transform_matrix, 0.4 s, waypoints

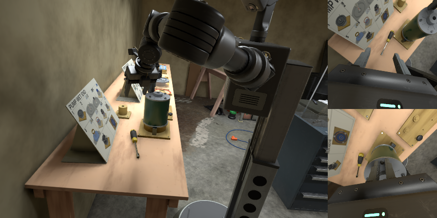R 529 -64 219, 0 0 -100, -41 -91 0, 16. L 476 284 318, 35 -35 -87, -71 -71 0, 65. Base. Camera 179 981 575, 23 -89 -39, -95 -29 10
right matrix: 0.911 -0.413 -0.003 0.529 -0.413 -0.911 0.000 -0.064 -0.003 0.002 -1.000 0.219; gripper: 0.016
left matrix: 0.614 -0.706 0.353 0.476 -0.611 -0.708 -0.354 0.284 0.500 0.001 -0.866 0.318; gripper: 0.065
base: 0.000 0.000 0.000

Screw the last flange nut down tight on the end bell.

right matrix: 0.849 0.529 -0.004 0.530 0.529 -0.849 -0.002 -0.064 -0.004 0.000 -1.000 0.219
left matrix: 0.614 -0.706 0.353 0.476 -0.611 -0.708 -0.353 0.284 0.500 0.001 -0.866 0.318
